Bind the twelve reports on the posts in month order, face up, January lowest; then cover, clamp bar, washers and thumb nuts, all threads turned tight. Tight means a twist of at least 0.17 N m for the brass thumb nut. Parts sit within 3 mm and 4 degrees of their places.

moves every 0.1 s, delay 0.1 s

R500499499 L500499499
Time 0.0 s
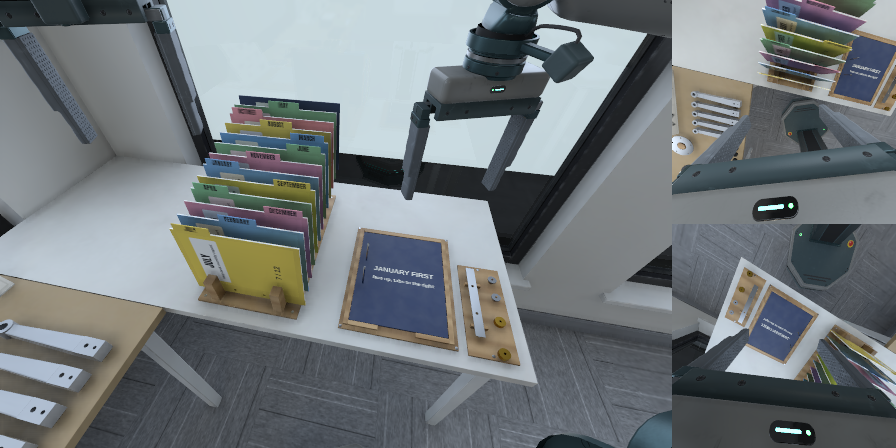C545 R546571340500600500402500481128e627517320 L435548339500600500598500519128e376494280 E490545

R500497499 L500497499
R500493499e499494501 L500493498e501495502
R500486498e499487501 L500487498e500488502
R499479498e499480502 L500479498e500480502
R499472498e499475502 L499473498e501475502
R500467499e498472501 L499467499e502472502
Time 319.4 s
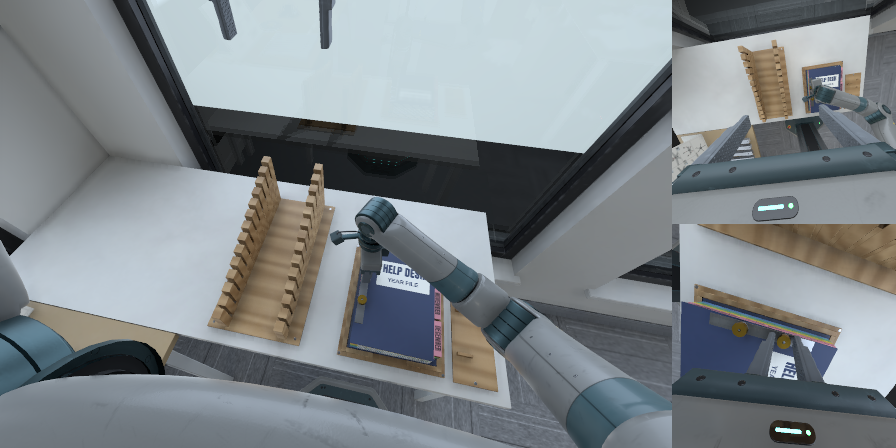C555 R522688339500600500504500600033e586636285 L480544358500600500598500482128e404491325 E512554

R501499499500454500500
R501499499500445501500e519477521
R501500499499442501500
R501499499500442501500
R501499499500442500500
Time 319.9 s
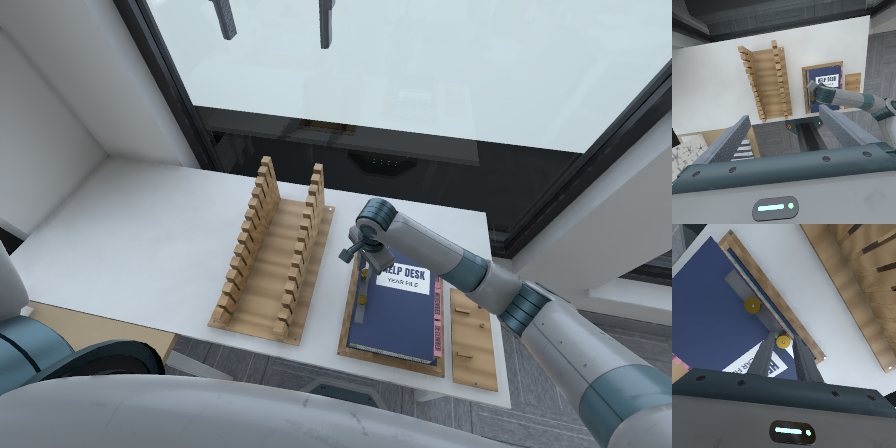C555 R522688339500600500432500573034e594627292 L480544358500600500598500482128e403491325 E512554

R501499499500442500500
R500499499499442500500e510475520
R500499499499442500500
R501498499500448500500
R501499499500457500500
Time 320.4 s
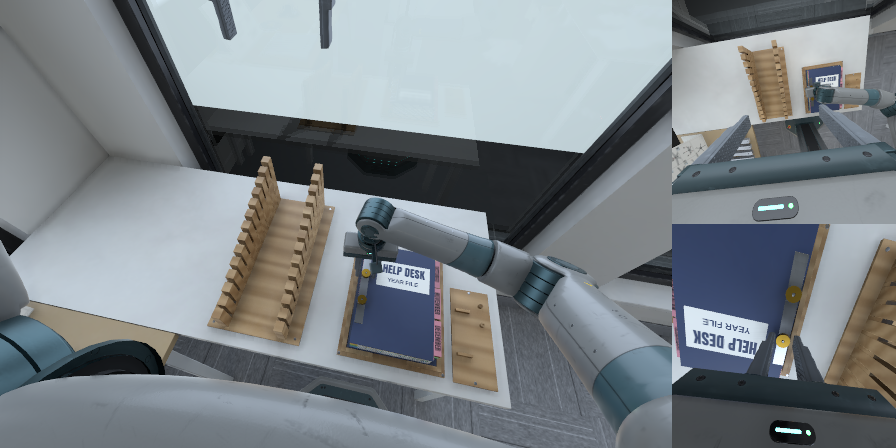C555 R522689339500600500400500503034e597619299 L480544358500600500598500482128e403491325 E512554

R501499499500470501500
hold
hold
R500498499500499500500
R500499499500500500467
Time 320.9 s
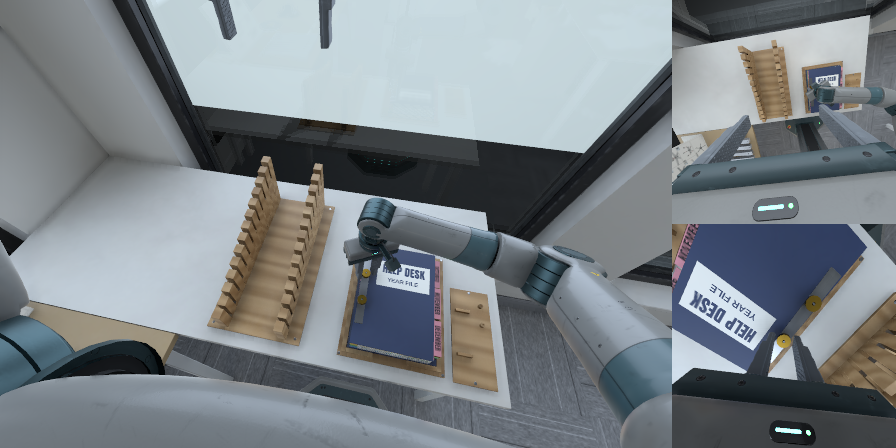C555 R522688339500600500405500470033e599615302 L480544358500600500598500482128e403491325 E512554

hold
R500499499500500500500
hold
R500499499500510500500
R500499499500528500500
R500499498500545500500e494515489
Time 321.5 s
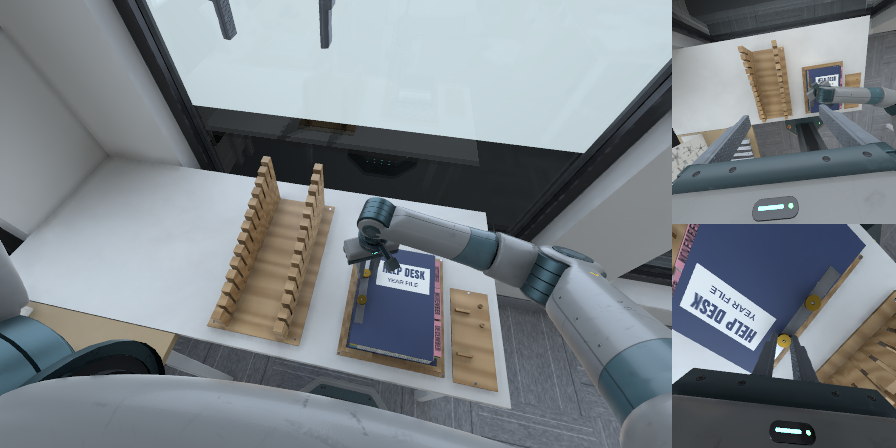C555 R522688339500600500402500480024e598616301 L480544358500600500598500482128e403491325 E512554

R500499498500555500500
R499500498500557500500
R499500499500559500500
R499500499500554500500
R499500499501544501500e492516487
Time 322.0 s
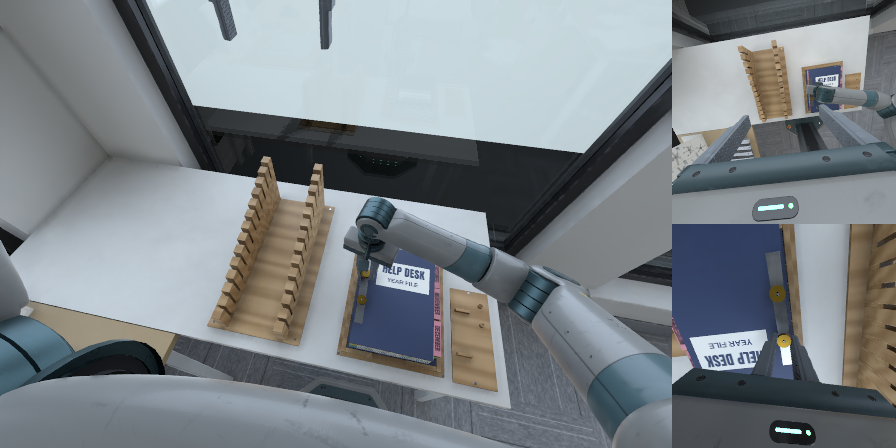C555 R522689339501600499414501552025e595623296 L480545358500600500598500482128e403491325 E512554

R499500499501530501500
R500500499501516500500
hold
hold
hold
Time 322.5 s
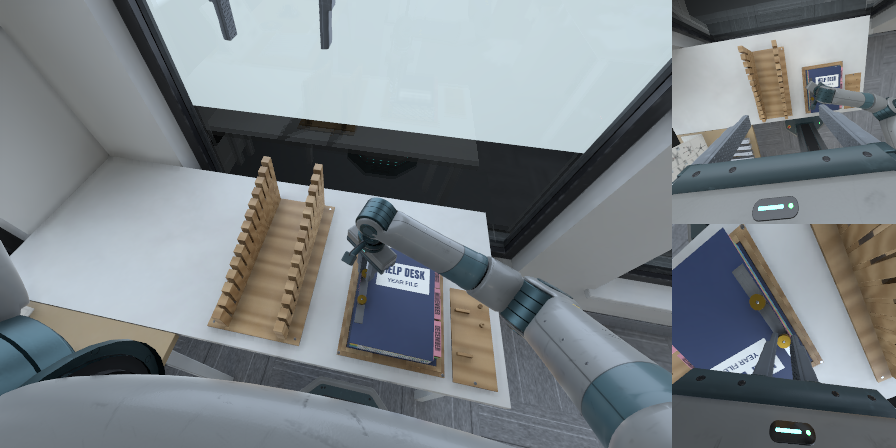C555 R522689339500600500437500577023e593628292 L480545358500600500598500482128e403491325 E512554

hold
R500500500500523500500
R500500500500544500500
R500500499500562500500
R499500499501562500500e480523479
R499500499501545500500
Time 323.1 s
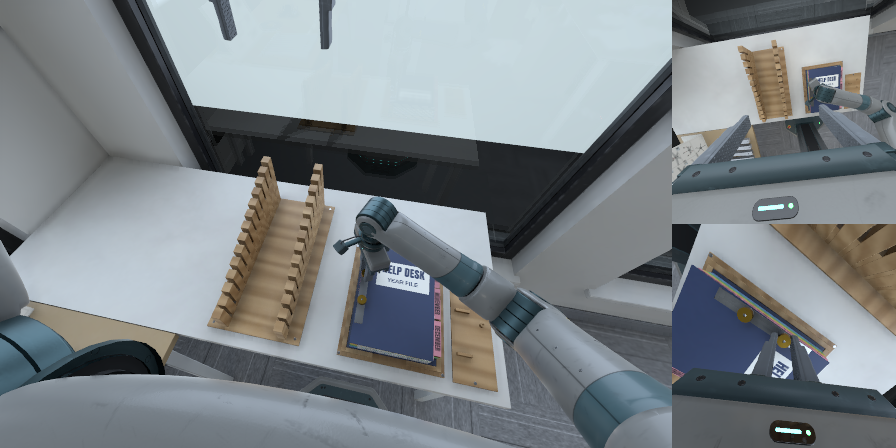C555 R522689339500600499481501598025e590633288 L480545358500600500598500482128e403491325 E512554

R500500499501524500500
hold
hold
hold
R501499499500516500500
